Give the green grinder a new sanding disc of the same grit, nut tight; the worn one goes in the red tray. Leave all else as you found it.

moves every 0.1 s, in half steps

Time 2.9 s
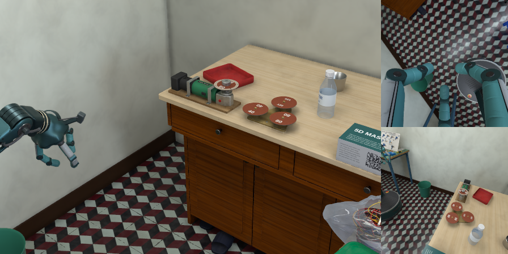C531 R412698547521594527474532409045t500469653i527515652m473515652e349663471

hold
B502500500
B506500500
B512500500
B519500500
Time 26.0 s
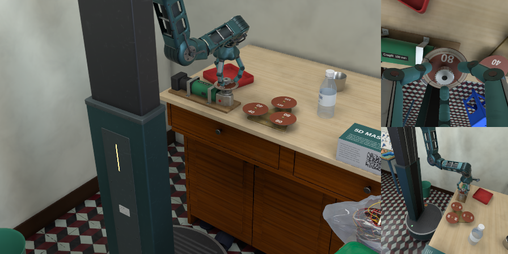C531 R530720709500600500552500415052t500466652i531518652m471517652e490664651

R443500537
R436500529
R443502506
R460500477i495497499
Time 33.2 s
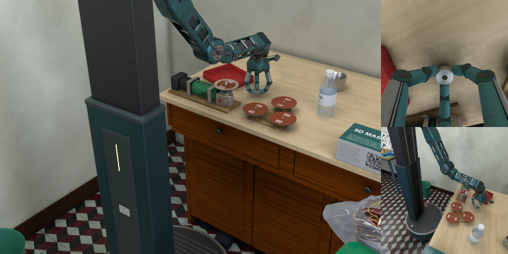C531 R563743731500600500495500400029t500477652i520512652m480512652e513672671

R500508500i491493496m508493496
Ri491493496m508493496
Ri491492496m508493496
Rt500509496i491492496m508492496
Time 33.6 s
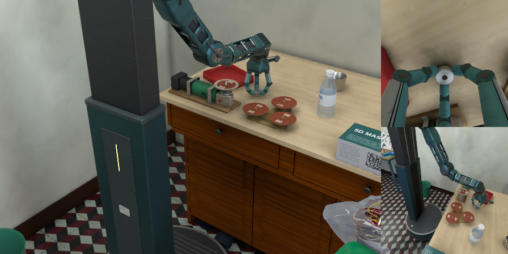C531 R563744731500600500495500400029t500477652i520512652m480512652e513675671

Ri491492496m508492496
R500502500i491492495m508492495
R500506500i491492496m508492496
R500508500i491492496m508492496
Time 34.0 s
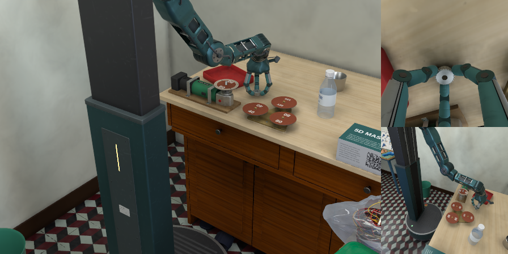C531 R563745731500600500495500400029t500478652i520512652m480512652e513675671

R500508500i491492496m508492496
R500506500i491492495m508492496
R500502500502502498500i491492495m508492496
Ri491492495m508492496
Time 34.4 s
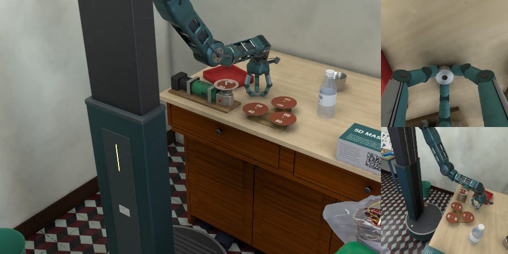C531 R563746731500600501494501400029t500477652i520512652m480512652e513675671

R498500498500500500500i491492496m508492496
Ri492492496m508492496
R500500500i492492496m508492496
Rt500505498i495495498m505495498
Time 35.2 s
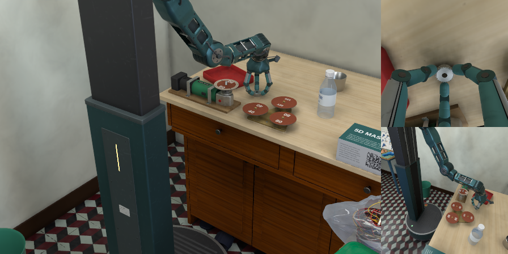C531 R563743731500600500495500400032t500476652i521512653m478512652e513675670

R500436500t500498499i502501499m498501499
R498416500t500492500i507504500m493504500
R498400500t500487501i511506501m489506501
R497398497500500500500t500483501i514508501m485509501
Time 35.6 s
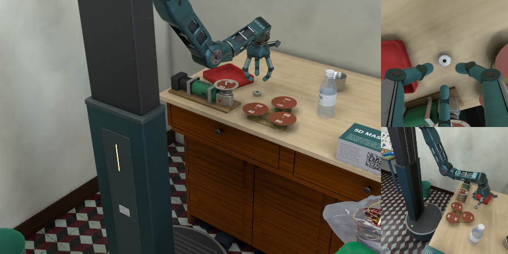C531 R562725731501600501495501400050t500466652i529517653m471517652e512676670

R488404491502502498500t500482500i516509500m484510500
R474420480505504497500t500482500i517510500m483510500
R452442465510506492500t500482500i517510500m483510500
R435462453515508489500t500484500i515509500m486508500
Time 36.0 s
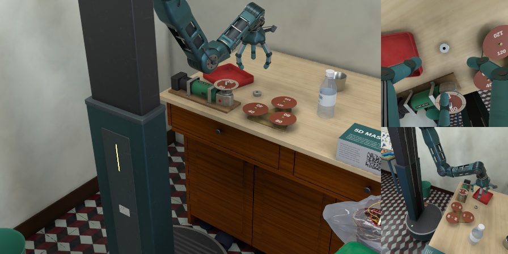C531 R556710726505600506492507401095t500444653i548528653m451528653e508679666

R417480441519510488500
R410490435521512486500
R408498435521512486500i502501499m498501500
R413498438521510486500
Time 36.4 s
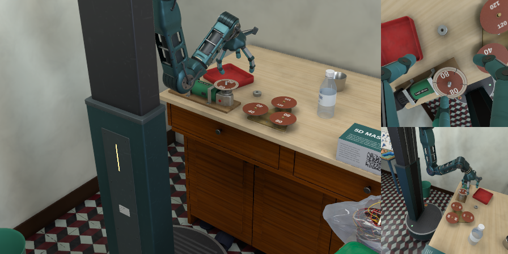C531 R539708713516597520485523404110t500436653i555532653m445532653e487688649

R424498446519510488500
R438498456516508491500
R457498470511504494500
R475500482507502497500
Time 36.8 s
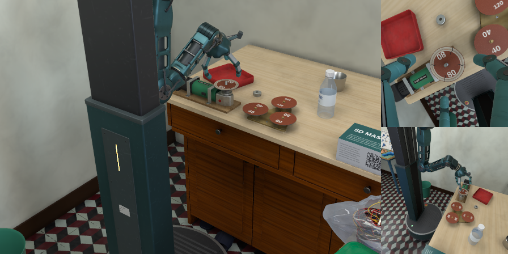C531 R527707705523593530483534408111t500436653i555532652m445532653e469689632

R489500494
hold
hold
hold
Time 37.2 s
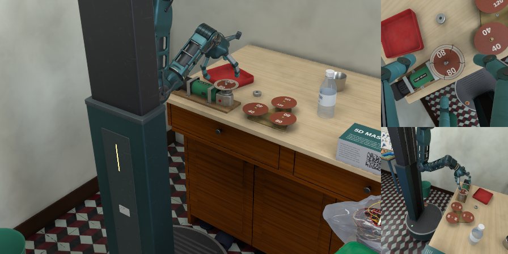C531 R527707705523593530482534408111t500436653i555532652m445532653e467688630

hold
R502504500496498501500
R503508503491496504500
R507514508484492509500
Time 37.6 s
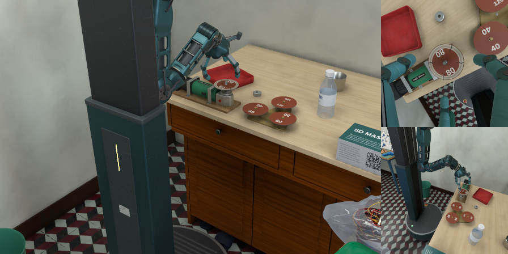C531 R527708705521594527484530406111t500436653i555532652m445532653e469689632

R510520512481488512500
R511524515477484513500
R511524515474484515500
R512524513474484515500
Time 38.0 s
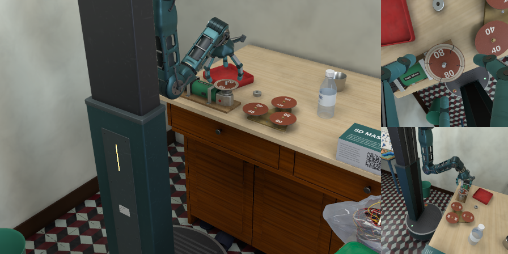C531 R528713707511598514491515402111t500436653i555532652m445532653e479689641

R510524512478486516500
R508528510483488513500
R505532507488492510500
R503534503
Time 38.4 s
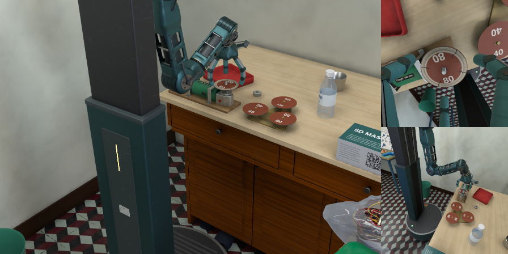C531 R530719709501600500499500400111t500436653i555532652m445532653e486688648

R502530500498498502500
R500524500
R500518500
R500510500
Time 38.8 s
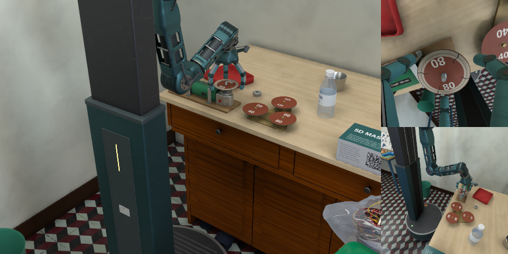C531 R530724709500600500499500400111t500436653i555532652m445532653e485688648

R500504500
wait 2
Rt500507500i495497500m504498500
hold
Rt500505500i495497500
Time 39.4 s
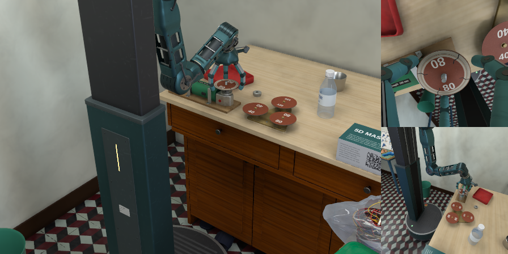C531 R530724709501600500499500400102t500442653i552530652m448530653e485688648

Ri495497500m504498500
Ri495497500m504498500
Rt500501500i495497500m504498500
Rt500502500i495497500m504498500
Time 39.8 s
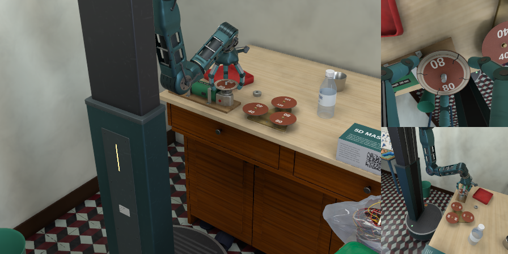C531 R530724709501600500499500400095t500442653i547527652m451528653e485688648

Rt500503500i495497500m504498500
Rt500503500i499500500m504498500
Rt500501500i497499500m502499500
Ri497498500m503498500
Ri496498500
R500496500
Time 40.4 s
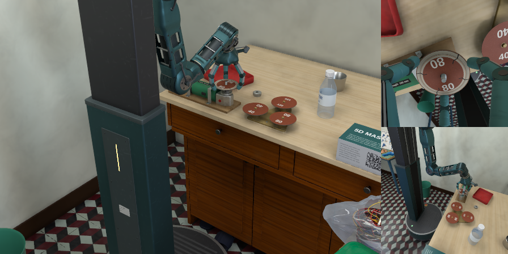C531 R530724709501600500499500400092t500443653i545526652m453527653e485688648

R500486500500500502500
R500476502
R500470502
R501462506502500498500
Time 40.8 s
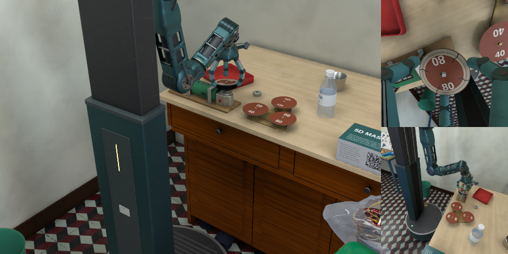C531 R530719709500600500499500400091t500444653i545526652m453527653e487688649

R501452515505502497500
R501454533511504494500
R504468556519506490500t500503500i497498500m503498500
R506484577523508487500t500502500i498499500m502499500
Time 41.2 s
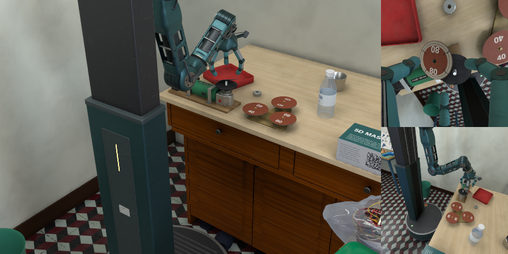C531 R531711718505599510496510401085t500445653i541524652m456525653e488688651

R507498592528508486500t500505500i496498500m504498500
R504502566521506490500t500505500i496498500m504497500
R502502527t500505500i496498500
Rt500505500i496498500m504497500
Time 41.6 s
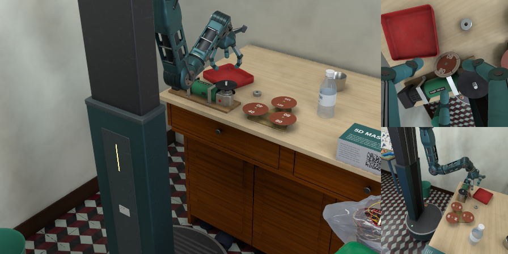C531 R531711729511597520494521402076t500450653i538522652m460523653e487687653

Rt500505500i496498500m505497500
R500500500t500505500i496498500
Rt500505500i496498500m505497500
Rt500505500i496498500m505497500
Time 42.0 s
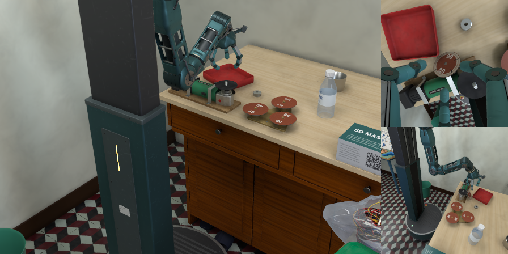C531 R531711729511597520494521402065t500456653i534519652m465520653e487688653

Rt500505500i496498500m505497500
Rt500505500i496498500m505497500
Rt500505500i496498500m505497500
Rt500506500i496498500m505497500
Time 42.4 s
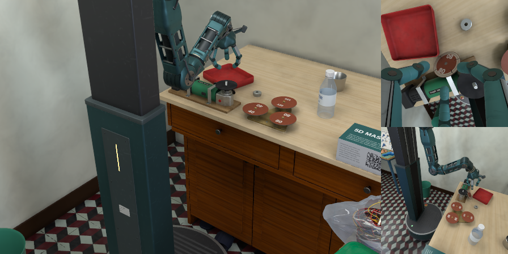C531 R531711729511597520494521402053t500462653i529517652m471517653e487688653

Rt500506500i496498500m505497500
Rt500506500i496498500m505497500
Rt500506500i496498500m505497500
Rt500506500i496498500m505497500
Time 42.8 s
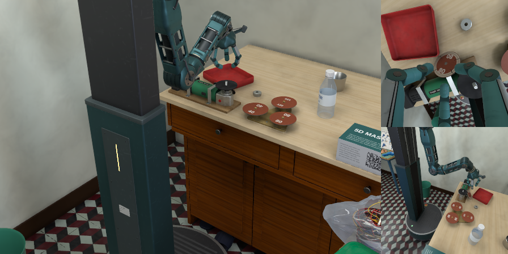C531 R531711729511597520494521402040t500470653i525514652m477513653e487688653

Rt500506500i496498500m505497500
Rt500506500i496498500m505497500
Rt500506500i496498500m505497500
Rt500506500i496498500m505497500
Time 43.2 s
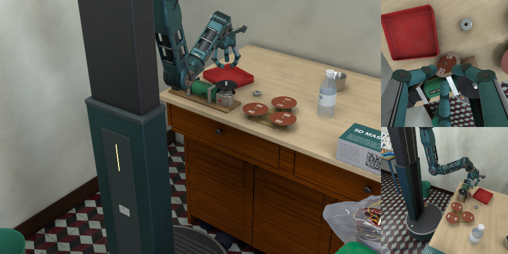C531 R531711729511597520494521402028t500477653i521512652m482510653e487688653

Rt500506500i496498500m505497500
Rt500506500i496498500m505497500
Rt500506500i496498500m505497500
Rt500506500i496498500m505497500
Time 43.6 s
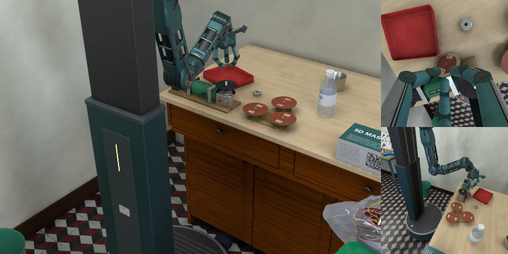C531 R531711729511597520494521402016t500484653i516509652m488507653e487688653

Rt500506500i496498500m505497500
Rt500506500i496497500m506497500
Rt500506500i496497500m506497499
Rt500506500i496497500m505497499
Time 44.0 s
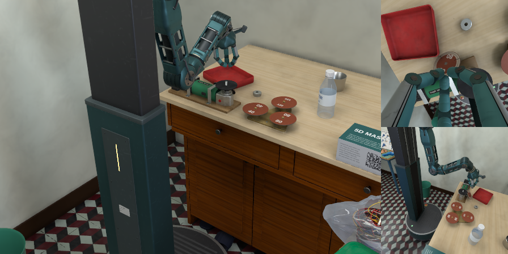C531 R531711729511597520494521402005t500491653i512507653m493504653e487688653

R500500502498500500500t500493499i502501500m493504499
R501500506t500486499i508505500m487507499
R502500511497502497500t500481499i513508500m483510499
R501502515495504495500t500481500i516509500m482510500
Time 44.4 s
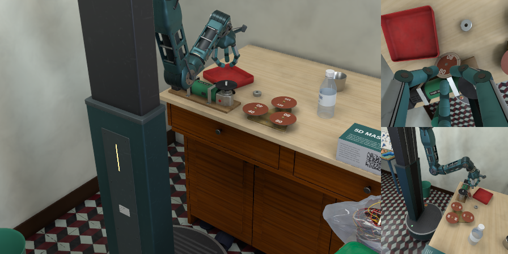C531 R532711730513598518493519402028t500477652i519511653m481511652e488687654

R500504518495504493500t500482500i517510500m482510500
R502504521493502492500t500482500i517510500m483510500
R503504525492504492500t500482500i517510500m483510500
R502504529490504490500t500481500i517510500m483510500
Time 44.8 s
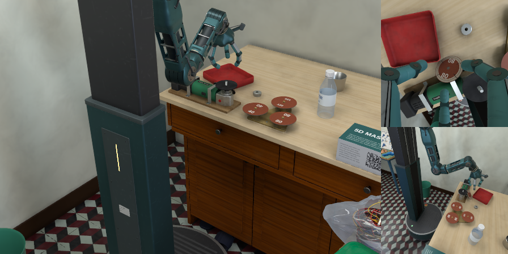C531 R532712734518597514492515402068t500457653i536521653m464521652e489686658

R501506531490504488500t500482500i517510500m483510500
R503506533490506488500t500482500i517510500m483510500
R502506535490506488500t500482500i516509500m483510500
R502506535490506488500t500482500i516509500m484509500
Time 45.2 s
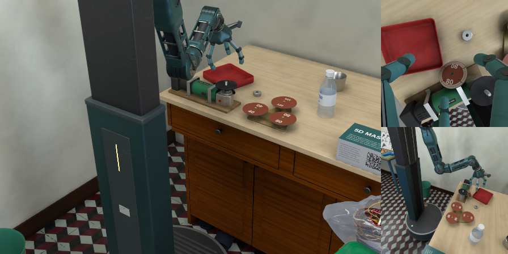C531 R533714741527596505489508401119t500432653i559534653m441534653e489685665

R503506533490504488500t500484500i516509499m484509499
R503506531490504488500
R502508527492504490500t500493500m494503500
R501510523493504492500i502501500
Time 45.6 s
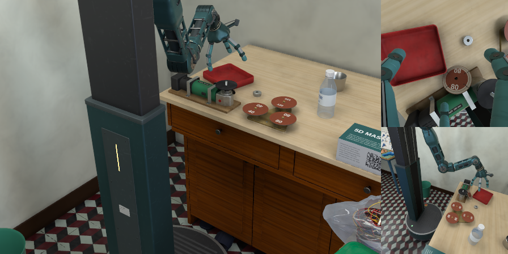C531 R534715747535594498486503401148t500417653i572541652m428542652e489682671

R500512518495504493500
R501516515497502493500
R500520510
R501522506498500498500
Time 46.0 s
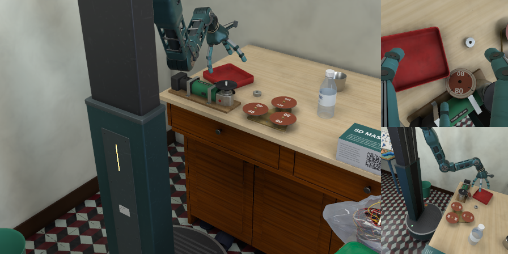C531 R534718750538592496485502401148t500416653i572542653m428542653e489681674

R500520502
R500518500
R500516500
R500512500
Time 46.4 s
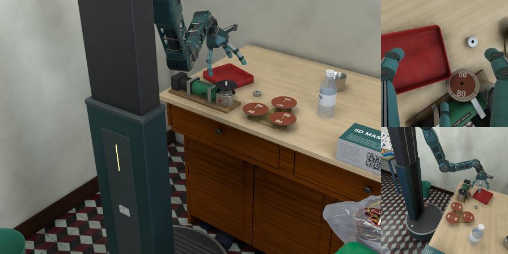C531 R534722750539592495485501401148t500416653i572542653m428542653e488681674

hold
R500502500
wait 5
R500500498
hold
hold
hold
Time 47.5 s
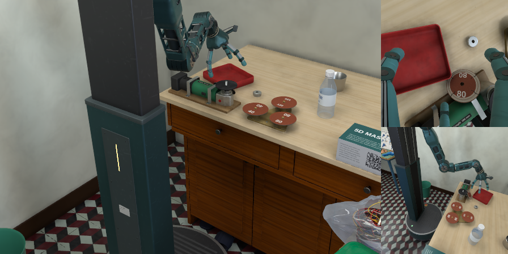C531 R534723750539592495485501401148t500416653i572542653m428542653e488681674

R502512500
R502526500
R502536498
R502538498
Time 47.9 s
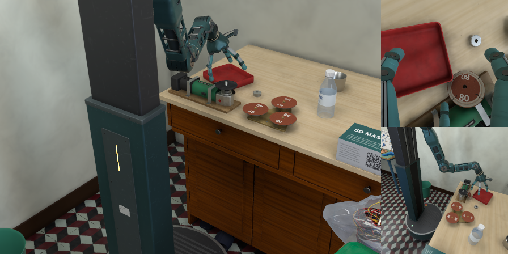C531 R534727750539592495485501401148t500416653i572542653m428542653e488681673

R502538498
R502536498
R508532493
R515526487
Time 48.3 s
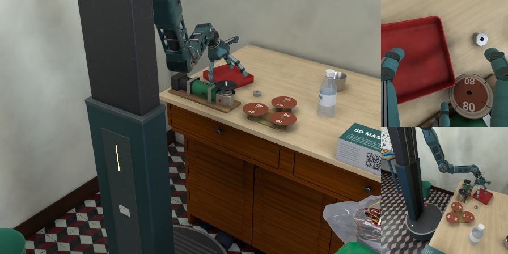C531 R535734749539592495485501401148t500416653i572542653m428542653e488682673

R522514482
R527506477
R530502476
R530502476
